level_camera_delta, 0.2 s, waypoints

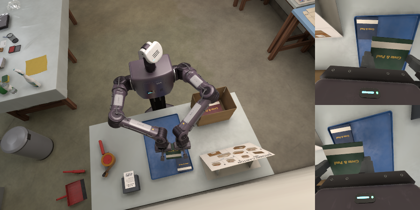R -83 1300 273, 1 100 -7, -100 1 -8, 0. L 44 1301 285, 0 100 -7, -100 -1 -9, 0. Base. Camera 1492, -9 89 45, 99 10 0

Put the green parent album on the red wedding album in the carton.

R528469526501512498500 L519469513500512502501 B500500500
